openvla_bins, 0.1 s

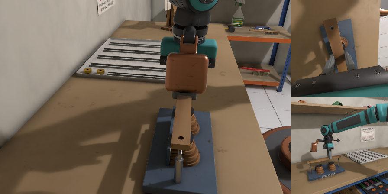R 88 -10 608, 0 87 49, 99 8 -14, 31. Camera 1213, 1 -87 -48

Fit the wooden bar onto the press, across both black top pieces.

128 129 128 128 128 128 46
